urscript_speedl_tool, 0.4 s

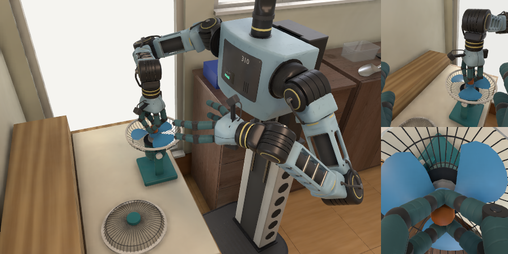R -118 662 899, 1 100 0, -88 1 47, 0, tips 19 -3 130, 19 4 130, -19 6 131, -19 -3 129. L 23 459 660, -77 15 62, 63 4 77, 112, tips 19 66 131, 19 -66 131, -19 -66 131, -19 66 131. Base. Camera 883, 1 59 81, 100 -2 0

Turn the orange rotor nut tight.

speedl(in_tool([0.001, -0.001, -0.002, -0.01, -0.01, 0.32]), a=5) # right
rq_move(189) # right
set_thumb([0.000, -0.086, 0.020]) # right
set_index([0.000, 0.092, 0.029]) # right
set_middle([0.000, 0.097, 0.029]) # right
set_ring([0.000, -0.096, 0.028]) # right
speedl(in_tool([0.000, 0.000, 0.000, 0.00, 0.00, 0.00]), a=5) # left
rq_move(0) # left
set_thumb([0.000, 0.000, 0.000]) # left
set_index([0.000, 0.000, 0.000]) # left
set_middle([0.000, 0.000, 0.000]) # left
set_ring([0.000, 0.000, 0.000]) # left
set_base([0.000, 0.000, 0.000])
